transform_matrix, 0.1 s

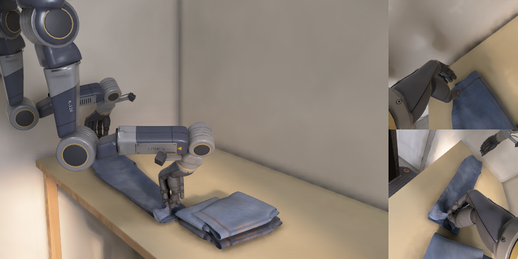R 375 -246 37, 0 -1 -100, 0 100 -1, 0, tips 15 39 124, 22 50 126, 6 49 125, -13 47 122, -27 49 109. L 444 326 83, -1 0 -100, 0 -100 0, 29, tips 15 -25 125, 21 -69 125, 4 -68 126, -13 -69 122, -28 -71 109. Base. Camera -256 -1179 533, 59 77 -24, 80 -60 1
right matrix: -1.000 0.002 -0.004 0.375 0.002 1.000 -0.006 -0.246 0.004 -0.006 -1.000 0.037; gripper: 0.000; thumb: 0.015 0.039 0.124; index: 0.022 0.050 0.126; middle: 0.006 0.049 0.125; ring: -0.013 0.047 0.122; little: -0.027 0.049 0.109
left matrix: 1.000 -0.003 -0.006 0.444 -0.003 -1.000 0.000 0.326 -0.006 0.000 -1.000 0.083; gripper: 0.029; thumb: 0.015 -0.025 0.125; index: 0.021 -0.069 0.125; middle: 0.004 -0.068 0.126; ring: -0.013 -0.069 0.122; little: -0.028 -0.071 0.109
base: 0.000 0.000 0.000

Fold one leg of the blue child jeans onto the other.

right matrix: -1.000 -0.006 -0.006 0.375 -0.006 1.000 -0.019 -0.238 0.006 -0.019 -1.000 0.052; thumb: 0.019 0.072 0.107; index: 0.019 0.030 0.116; middle: 0.005 0.041 0.120; ring: -0.013 0.048 0.122; little: -0.028 0.049 0.109
left middle: 0.004 -0.069 0.126
